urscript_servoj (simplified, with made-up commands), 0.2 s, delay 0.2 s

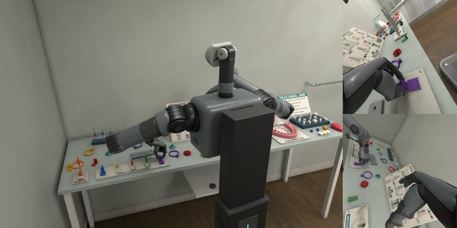R joints 18 61 -3 137 73 -84 13, 480 -200 1170, 0 0 -100, 77 64 0, 96, tips 17 -13 122, 29 106 123, 6 107 125, -18 107 121. L joints 27 66 -52 111 87 -47 -44, 465 185 884, -2 1 -100, -19 98 2, 6, tips 17 -29 123, 25 -59 124, 6 -45 64, -13 -42 57. Torso joints 767. Base. Camera -821 576 1754, 86 -32 -40, -37 -93 -4
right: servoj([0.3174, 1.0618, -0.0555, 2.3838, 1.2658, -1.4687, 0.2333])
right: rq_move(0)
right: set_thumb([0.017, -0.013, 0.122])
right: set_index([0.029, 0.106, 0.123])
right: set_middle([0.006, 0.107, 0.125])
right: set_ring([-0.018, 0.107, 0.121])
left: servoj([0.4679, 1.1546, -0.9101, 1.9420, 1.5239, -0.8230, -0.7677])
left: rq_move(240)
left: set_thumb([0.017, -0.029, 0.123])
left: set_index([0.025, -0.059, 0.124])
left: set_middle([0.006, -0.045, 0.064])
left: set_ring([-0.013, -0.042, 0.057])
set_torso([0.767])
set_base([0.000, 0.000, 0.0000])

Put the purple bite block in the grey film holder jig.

right: servoj([0.3185, 1.0617, -0.0563, 2.3818, 1.2661, -1.4686, 0.2322])
right: set_index([0.029, 0.106, 0.124])
left: servoj([0.4582, 1.1537, -0.8968, 1.9301, 1.5643, -0.8150, -0.8051])
left: set_thumb([0.017, -0.028, 0.123])
left: set_middle([0.006, -0.044, 0.064])
left: set_ring([-0.013, -0.041, 0.057])
set_base([0.000, 0.000, -0.0004])
